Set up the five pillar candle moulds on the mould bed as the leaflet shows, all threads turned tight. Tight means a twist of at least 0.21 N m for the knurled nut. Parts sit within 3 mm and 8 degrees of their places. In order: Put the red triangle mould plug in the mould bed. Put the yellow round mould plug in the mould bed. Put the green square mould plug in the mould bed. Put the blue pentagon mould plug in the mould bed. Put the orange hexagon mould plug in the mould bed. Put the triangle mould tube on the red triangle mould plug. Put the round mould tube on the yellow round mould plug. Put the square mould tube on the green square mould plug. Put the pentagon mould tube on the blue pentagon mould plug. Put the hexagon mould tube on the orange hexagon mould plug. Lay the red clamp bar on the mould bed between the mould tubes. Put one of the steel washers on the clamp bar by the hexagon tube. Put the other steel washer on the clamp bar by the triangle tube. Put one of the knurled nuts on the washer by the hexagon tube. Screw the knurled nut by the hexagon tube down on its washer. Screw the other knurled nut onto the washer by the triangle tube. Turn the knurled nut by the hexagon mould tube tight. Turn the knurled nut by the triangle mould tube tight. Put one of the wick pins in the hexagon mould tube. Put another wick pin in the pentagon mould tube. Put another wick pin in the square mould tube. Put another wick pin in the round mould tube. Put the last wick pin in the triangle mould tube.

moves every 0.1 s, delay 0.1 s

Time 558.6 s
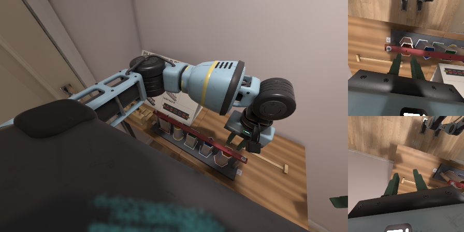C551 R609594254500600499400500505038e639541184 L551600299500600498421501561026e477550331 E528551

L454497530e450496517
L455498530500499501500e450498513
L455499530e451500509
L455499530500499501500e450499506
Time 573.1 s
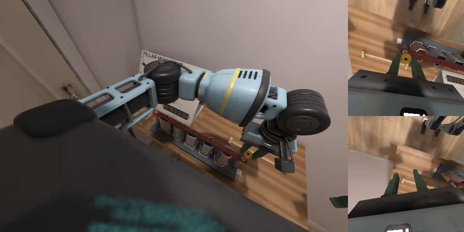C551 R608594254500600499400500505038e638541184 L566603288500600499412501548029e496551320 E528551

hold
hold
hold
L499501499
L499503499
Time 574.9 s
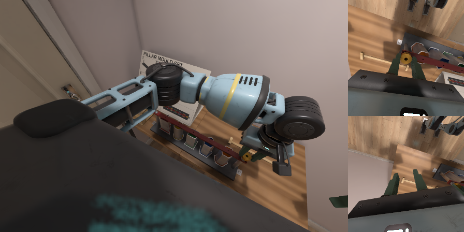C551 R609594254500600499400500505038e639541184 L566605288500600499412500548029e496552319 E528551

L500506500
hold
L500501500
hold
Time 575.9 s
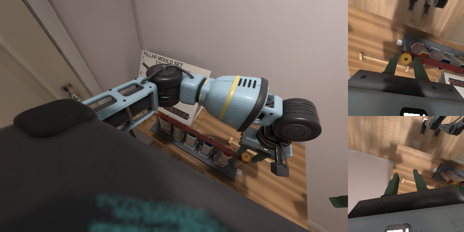C551 R609594254500600499400500505038e639541184 L566607288500600499412500548039e496553319 E528551

L496489503
L487486509500499500500
L475488518500497500500
L466491525500496500500
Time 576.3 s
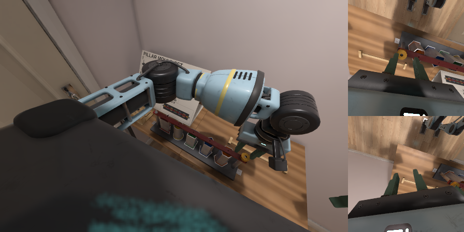C551 R609594255500600499400500505038e638541184 L560602292500600499411500547039e490551324 E528551

L460493529500495500500e459495524
L458496531500495500500e455495523
L457497531500495500500
L457498531500495501500
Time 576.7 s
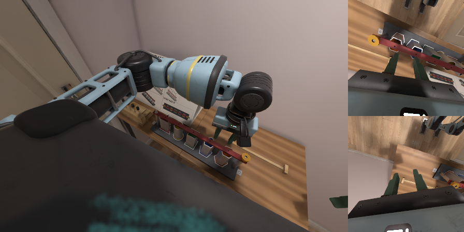C551 R608594254500600499400500505038e638541184 L542600305501600500408501540039e470549333 E528551

L458499531500496501500
L458501531500496500500
L457501531500495500500
L457502531500495501500e451498502
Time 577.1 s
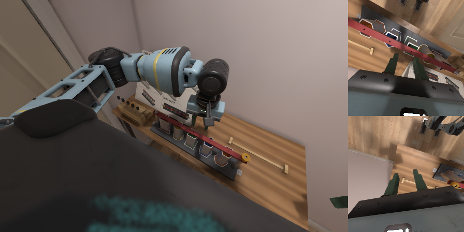C551 R608594254500600499400500505038e638541184 L523600319501600500406501533039e448550337 E528551

L457502530500495501500e452497499
L457503531500495501500e453499496
L458504531500496500500e455501493
L458504531500496500500e457500490
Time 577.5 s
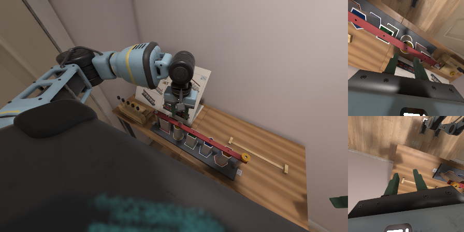C551 R608594254500600499400500505038e638541184 L504601333501600500404501526039e426550336 E528551

L457505531500495501500e459500489
L458506531500495501500e463500488
L458507531500495500500e465501486
L458506531500495500500e468500485
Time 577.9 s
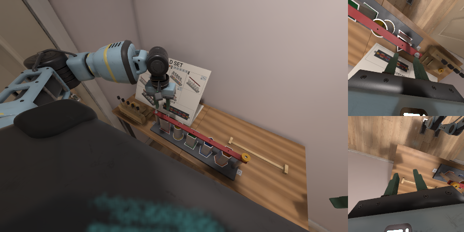C551 R608594254500600499400500505038e638541184 L485603346500600500402500519039e409550330 E528551

L457509530500495500500e472500485
L458510530500495500500
L459510531501496500500
L459513530501496501500
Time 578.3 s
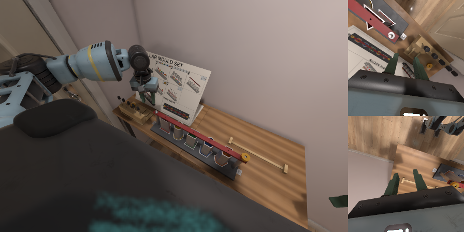C551 R609594255500600499400500505038e639541184 L466608360500600500401500512039e398551324 E528551

L459514530500495501500
L460517529500495500500
L460520529500496500500
L464523526501496500500
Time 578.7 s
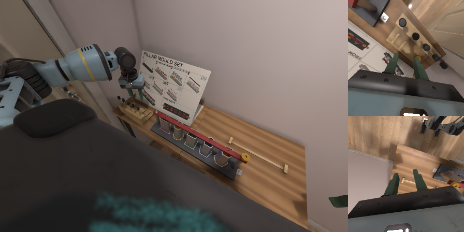C551 R609594255500600499400500505038e639541184 L448616373500600499400500505039e393553320 E528551

L471527522501496500500
L479528515e502504502
L489527508
R496499503500498500500 L496519504
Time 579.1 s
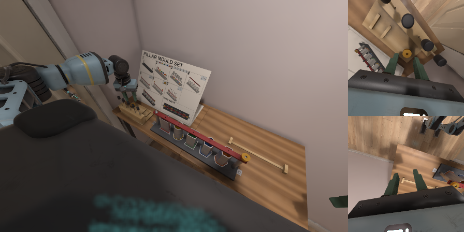C551 R608594254500600499400500505038e639541184 L438627380500600499400500502039e393554320 E528551

R488498509500494500500 L499509501500499500500
R477500518500490500500
R467504527500485500500e501490545
R461506532500482500500
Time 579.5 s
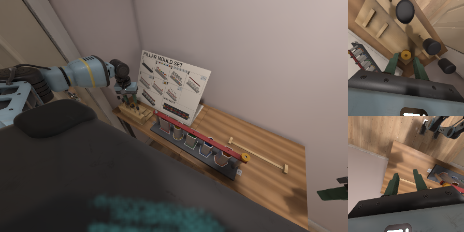C551 R599595262500600499401500490038e639538197 L437630380500600499400500501039e394555320 E528551

R459507533500481500500
R458510534500481501500
R459510534500481501500
R461510532501481500500e482500553
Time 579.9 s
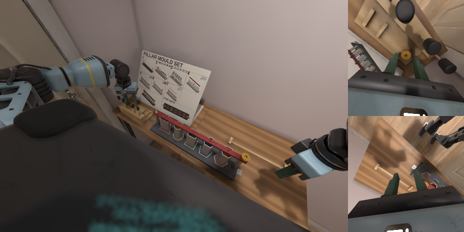C551 R581599277500600498408500461038e635538223 L437630380500600499400500501039e394555320 E528551

R463511530501483500500e480500547
R470512524500486501500
R480512516500491501500
R490515508501496500500 L500501499
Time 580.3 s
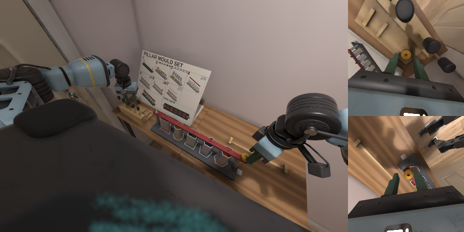C551 R568604287500600498418499443038e627539240 L438630380500600499400500501039e394555320 E528551

R497517503501498500500
R500514500
R500507499
R500501500
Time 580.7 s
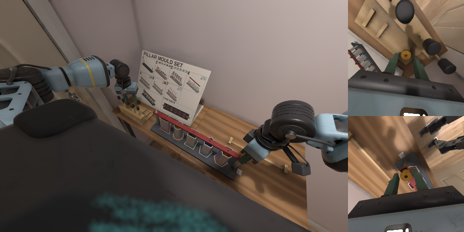C551 R567609288500600499419500441038e626542241 L437630380500600499400500501039e394555320 E528551

hold
hold
L500510501
L500519501
L500518500
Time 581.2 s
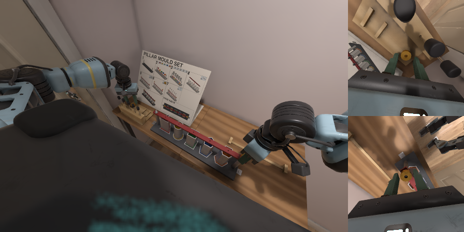C551 R567609288500600499419500441038e626542241 L437634380500600499400500501039e395557321 E528551

L500512500
hold
L500501500
hold
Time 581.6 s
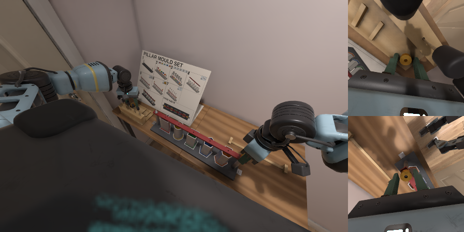C551 R567609288500600499419500441038e626542241 L437637380500600499400500501039e395558321 E528551

hold
R500501501500500500479 L500500500500500500479
L500498500
L500488500
R500500501500504500500 L502476499500499500500
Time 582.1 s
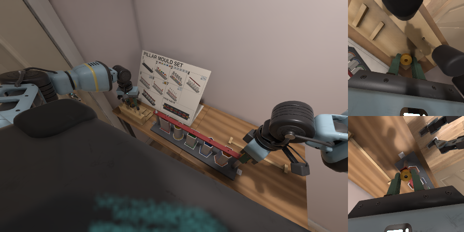C551 R567610288500600499419499441029e626543241 L437635380500600499400500501028e395557321 E528551

R500500501500523500500 L507465494500494500500
R500500501500543500500e499499501 L513460489500489500500
R500500501500551500500 L520461483500483500500
R500500501500553500500 L526466478500479500500
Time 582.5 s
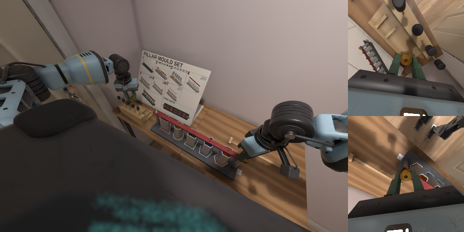C551 R567610288500600499400500491029e626543241 L443619376500600500401500484028e392553319 E528551

R500500501500553500500 L530472475499476500500
R500500501500553500500e500499501 L532476473499473500500
R500500501500553500500 L533481473500472500500e507494506
R500500501500554500500 L534485472499471500500
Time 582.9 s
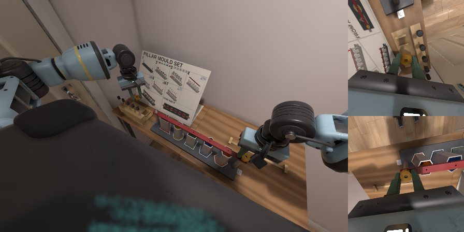C551 R566609288500600499424501566029e626542241 L457608364500600500415500447028e393550320 E528551

R499500501500554500500 L535487471499471499500
R499500501500553500500 L534491471499471500500
R499500501500552500500e500499500 L533494473500472500500
R499500501500553500500 L531497474500473500500
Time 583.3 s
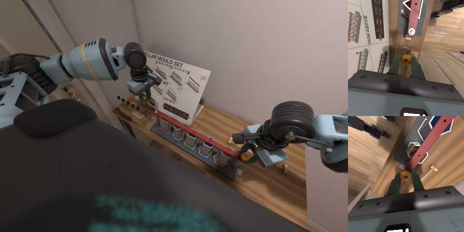C551 R566610288500600499496501600029e626543241 L472603351500600500445500416028e400550325 E528551

R499500501500553500500 L525500479500478499500
R499500501500553500500 L518503485500485499500
R499500501500553500500e501499500 L510505492499491500500
R500500501500553500500 L504507497499496500500e503499502
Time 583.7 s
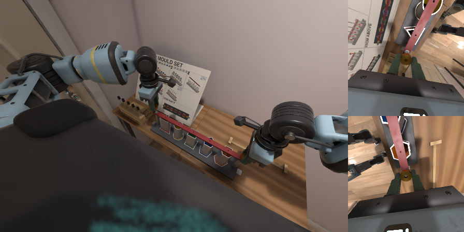C551 R566610288500600499570500572029e626544241 L481604344500600500467500405028e405552328 E528551

R500500501500553500500
R500500501500553500500 L500501500
R500500501500553500500
R500500501500553500500e500499501
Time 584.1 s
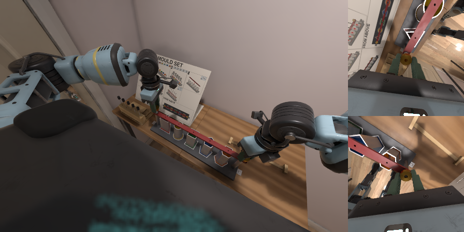C551 R567610288501600499600499499029e626545241 L481605344500600499468500405028e405551328 E528551

R500500501500553500500
R500500501500553500500
R500500501500553500500
R500500501500553500500e499500500
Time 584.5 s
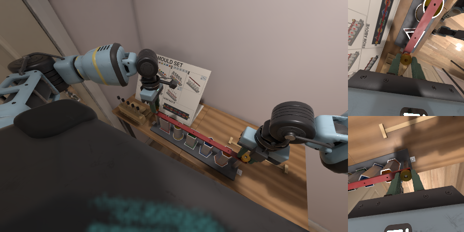C551 R566609288501600499568499427029e626545241 L481605344500600499468500405028e405551328 E528551

R500500501500553500500
R500500501500553500500
R500500501500553500500e500500501
R500500501500549500500
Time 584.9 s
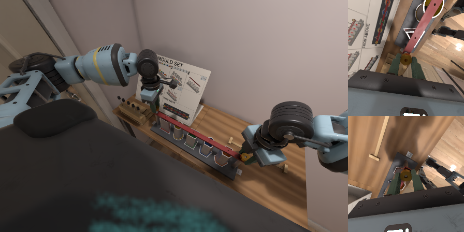C551 R566610288501600499494499400029e626545241 L481605344500600499468500405028e405551328 E528551

R500500501500530500500
R500500501500511500500
hold
hold
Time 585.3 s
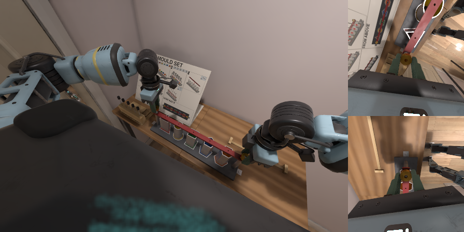C551 R566610288500600499467499406029e626545241 L481605344500600499468500405028e405551328 E528551

L499502501
L499504501
L499505501
L500505500
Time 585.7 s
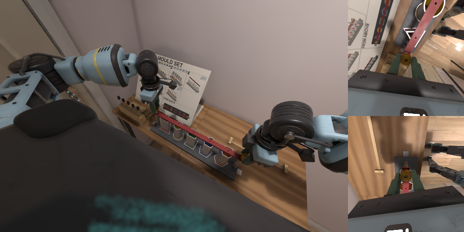C551 R566610288500600499467499406029e626545241 L480607344500600499468500405028e405551328 E528551

L500503500
hold
hold
R500500501500499500510 L500503500
L500506500501503500500
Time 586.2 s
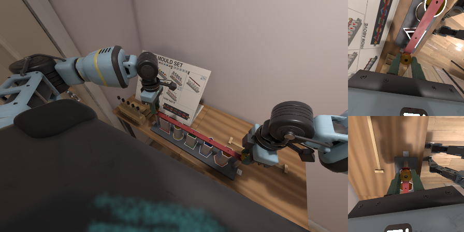C551 R566610288500600499467499406029e626545241 L480607344500600499468500405028e405552328 E528551

L500505501501522500500
R499500499500496500500 L500502500500542500500
R499500499500477500500 L500501500500551500500
R500500500500457500500 L500501500500552500500e502497501
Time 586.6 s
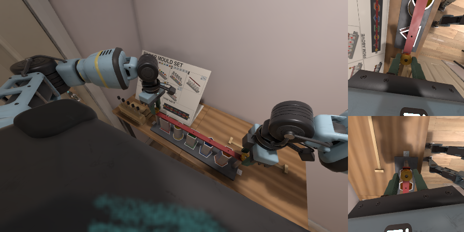C551 R566610288500600499474499403039e626545241 L480609344500600500432500427028e405553328 E528551

R500500500500448500500 L500501500500552500500
R500500500500447500500e500496500 L500501500500552500500
R500500500500446500500 L500501500500553500500
R500500500500446500500 L500501500500552500500
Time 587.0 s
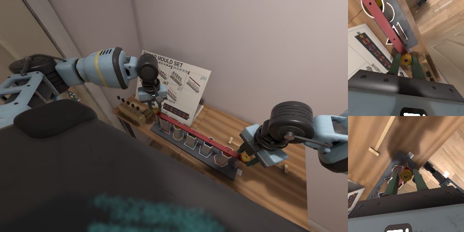C551 R566610288501600499550499413039e626544241 L481609344500600500400500498028e405552328 E528551

R500500500500446500500 L499501500500552500500
R500499501501446500500e500497499 L499501500500553500500e500497500
R500500501500447500500 L499501500501552500500
R500500500500447500500 L499501500501552500500
